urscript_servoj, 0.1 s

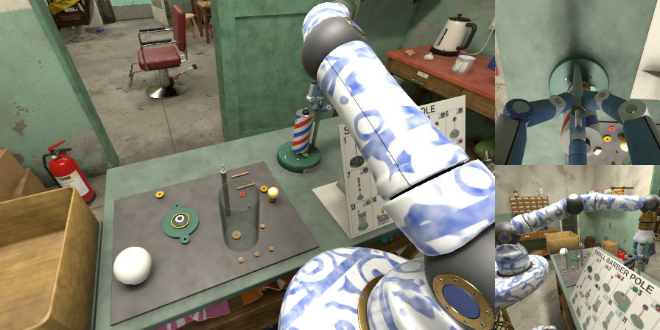R joints 12 68 -64 53 56 84 164, 559 -363 196, -1 -2 -100, -74 67 0, 9, tips 0 -12 145, 11 7 146, -10 6 146. Torso joints 591. Base. Camera 113 249 589, 61 -44 -66, -59 -80 -1
servoj([0.2162, 1.1938, -1.1138, 0.9169, 0.9766, 1.4617, 2.8597])
rq_move(239)
set_thumb([0.000, -0.012, 0.145])
set_index([0.011, 0.007, 0.146])
set_middle([-0.010, 0.006, 0.146])
set_torso([0.591])
set_base([0.000, 0.000, 0.0000])

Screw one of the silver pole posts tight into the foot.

servoj([0.2186, 1.1895, -1.1084, 0.9133, 0.9697, 1.4628, 2.8218])
rq_move(255)
set_index([0.010, 0.006, 0.145])
set_middle([-0.009, 0.006, 0.145])
set_base([0.000, 0.000, 0.0002])
